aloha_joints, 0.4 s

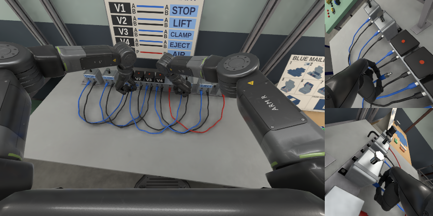R joints 87 1 -116 49 -91 99 -34, 537 -110 890, -6 6 -100, -16 -99 -5, 0, tips 18 38 106, 19 54 107, 7 45 63, -10 43 56, -22 41 51. L joints 95 27 -109 80 -90 85 -42, 520 160 937, -6 -41 -91, -4 -91 41, 0, tips 17 -39 107, 21 -54 109, 6 -46 62, -10 -44 56, -22 -42 51. Torso joints 344. Base. Head 0 54. Camera 70 1 1425, 58 0 -82, 0 -100 0
[1.658, 0.478, -1.909, 1.392, -1.568, 1.479, -0.732, 0.00, 0.017, -0.039, 0.107, 0.021, -0.054, 0.109, 0.006, -0.046, 0.062, -0.010, -0.044, 0.056, -0.022, -0.042, 0.051, 1.522, 0.009, -2.019, 0.852, -1.589, 1.730, -0.601, 0.00, 0.018, 0.038, 0.106, 0.019, 0.054, 0.107, 0.007, 0.045, 0.063, -0.010, 0.043, 0.056, -0.022, 0.041, 0.051, 0.344, 0.000, 0.000, 0.000, -0.001, 0.944]

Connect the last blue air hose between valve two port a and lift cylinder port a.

[1.656, 0.475, -1.909, 1.383, -1.566, 1.479, -0.737, 0.00, 0.019, -0.051, 0.100, 0.021, -0.042, 0.101, 0.006, -0.046, 0.062, -0.010, -0.043, 0.055, -0.022, -0.042, 0.051, 1.507, -0.030, -2.023, 0.730, -1.598, 1.727, -0.681, 0.01, 0.021, 0.060, 0.090, 0.024, 0.034, 0.092, 0.007, 0.045, 0.063, -0.010, 0.043, 0.056, -0.021, 0.041, 0.052, 0.344, 0.000, 0.000, 0.000, -0.003, 0.943]
